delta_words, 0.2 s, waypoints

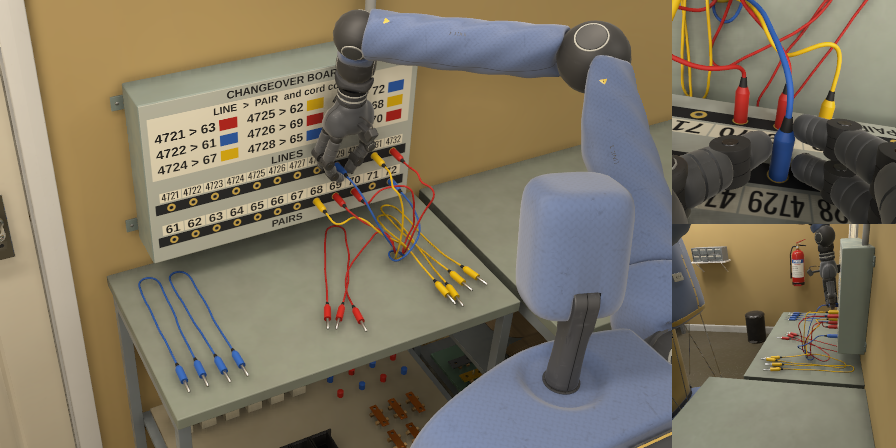R 48 1098 1665, -7 99 12, -84 1 -54, 14, tips 0 -20 175, 15 16 177, -15 17 176. Base. Camera 1312, 2 60 80, 100 -3 0

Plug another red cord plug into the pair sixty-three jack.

R right 5 up 16 near 10 ccw 1 close 1t500501500i500500500m500500500 B500500500
